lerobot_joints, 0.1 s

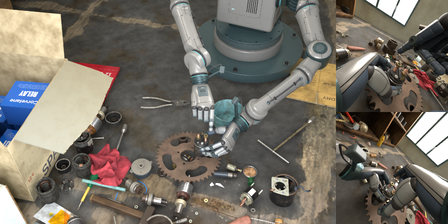R joints 111 6 47 63 -62 -23 29, 716 66 173, 17 12 -98, 83 52 21, 63, tips 16 -9 122, 15 102 119, 6 37 87, -9 31 78, -18 32 70. L joints 68 34 93 65 10 5 -38, 761 72 104, 35 -85 -39, -92 -38 0, 49, tips 15 -13 123, 21 -77 123, 4 -77 124, -13 -75 120, -28 -71 107. Torso joints 11. Camera 1613 375 1154, -63 -33 -70, -44 90 -3
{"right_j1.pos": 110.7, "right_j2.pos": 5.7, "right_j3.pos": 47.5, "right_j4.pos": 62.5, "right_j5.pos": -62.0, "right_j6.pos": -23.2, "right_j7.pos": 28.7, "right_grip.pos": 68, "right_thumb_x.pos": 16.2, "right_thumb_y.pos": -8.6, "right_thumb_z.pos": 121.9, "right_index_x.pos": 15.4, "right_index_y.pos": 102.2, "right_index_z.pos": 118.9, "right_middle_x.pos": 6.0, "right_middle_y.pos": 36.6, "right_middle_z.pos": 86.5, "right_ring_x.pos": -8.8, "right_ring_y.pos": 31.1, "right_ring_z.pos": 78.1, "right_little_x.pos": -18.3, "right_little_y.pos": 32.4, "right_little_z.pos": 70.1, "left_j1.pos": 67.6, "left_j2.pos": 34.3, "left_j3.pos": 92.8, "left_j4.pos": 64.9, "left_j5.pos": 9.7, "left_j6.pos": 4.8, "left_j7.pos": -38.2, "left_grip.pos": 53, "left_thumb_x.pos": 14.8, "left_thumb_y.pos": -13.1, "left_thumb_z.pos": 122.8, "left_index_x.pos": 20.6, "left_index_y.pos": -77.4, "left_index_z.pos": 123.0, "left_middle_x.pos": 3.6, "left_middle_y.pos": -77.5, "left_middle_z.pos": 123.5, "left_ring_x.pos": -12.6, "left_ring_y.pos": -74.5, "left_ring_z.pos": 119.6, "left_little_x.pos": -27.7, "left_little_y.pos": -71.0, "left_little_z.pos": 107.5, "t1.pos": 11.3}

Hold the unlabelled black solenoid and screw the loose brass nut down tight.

{"right_j1.pos": 110.7, "right_j2.pos": 5.7, "right_j3.pos": 47.5, "right_j4.pos": 62.5, "right_j5.pos": -62.0, "right_j6.pos": -23.2, "right_j7.pos": 28.7, "right_grip.pos": 68, "right_thumb_x.pos": 15.1, "right_thumb_y.pos": -6.5, "right_thumb_z.pos": 122.0, "right_index_x.pos": 15.4, "right_index_y.pos": 101.2, "right_index_z.pos": 119.1, "right_middle_x.pos": 6.0, "right_middle_y.pos": 36.7, "right_middle_z.pos": 86.6, "right_ring_x.pos": -8.7, "right_ring_y.pos": 31.2, "right_ring_z.pos": 76.9, "right_little_x.pos": -18.1, "right_little_y.pos": 32.7, "right_little_z.pos": 70.9, "left_j1.pos": 67.5, "left_j2.pos": 34.2, "left_j3.pos": 93.0, "left_j4.pos": 64.9, "left_j5.pos": 9.6, "left_j6.pos": 4.8, "left_j7.pos": -38.3, "left_grip.pos": 37, "left_thumb_x.pos": 14.2, "left_thumb_y.pos": -47.0, "left_thumb_z.pos": 111.8, "left_index_x.pos": 20.7, "left_index_y.pos": -55.3, "left_index_z.pos": 119.3, "left_middle_x.pos": 4.6, "left_middle_y.pos": -64.5, "left_middle_z.pos": 119.5, "left_ring_x.pos": -12.5, "left_ring_y.pos": -68.4, "left_ring_z.pos": 118.7, "left_little_x.pos": -27.8, "left_little_y.pos": -71.0, "left_little_z.pos": 107.5, "t1.pos": 11.3}
